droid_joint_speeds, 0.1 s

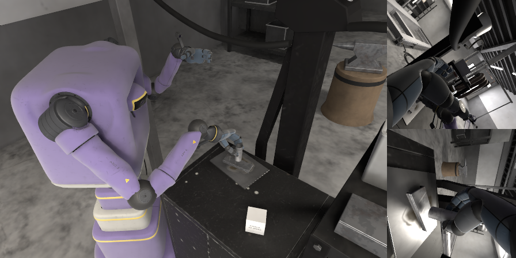R joints 39 21 -47 102 9 -64 -21, 570 -107 87, 61 -36 -71, 50 87 0, 21, tips 17 20 106, 26 57 106, 7 57 106. L joints 26 18 -2 129 76 -60 77, 432 111 383, -12 -98 15, -99 13 6, 83, tips 17 11 104, 26 -92 107, 7 -92 107. Torso joints 399. Camera 444 -849 783, -4 79 -62, 100 -1 -8

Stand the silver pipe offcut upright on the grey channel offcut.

[0.00, 0.00, 0.00, -0.01, 0.00, 0.02, 0.00, 0.92, 0.000, 0.000, 0.000, 0.000, 0.000, 0.000, 0.000, 0.000, 0.000, 0.00, 0.00, 0.00, 0.00, 0.00, 0.00, 0.00, 0.00, 0.000, 0.000, 0.000, 0.000, 0.000, 0.000, 0.000, 0.000, 0.000, 0.000]
